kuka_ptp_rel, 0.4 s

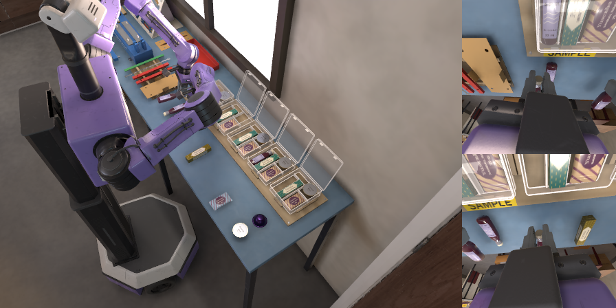R joints 104 -12 61 76 -31 -83 81, 381 119 66, -22 -7 -97, 30 -95 0, 16. L joints 135 51 22 122 -49 -72 65, 363 278 65, -23 1 -97, 1 -100 -1, 16. Torso joints 740. Base. Camera 164 -866 1186, 20 55 -81, 93 -36 -1

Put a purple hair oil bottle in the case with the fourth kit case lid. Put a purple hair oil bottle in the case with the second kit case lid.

R: PTP_REL {A1 3.68, A2 12.94, A3 -1.72, A4 7.47, A5 -3.61, A6 1.10, A7 -4.71}
R: GRIP(10.4)
L: PTP_REL {A1 -3.58, A2 -9.60, A3 7.61, A4 -5.85, A5 5.50, A6 2.21, A7 4.15}
L: GRIP(10.4)
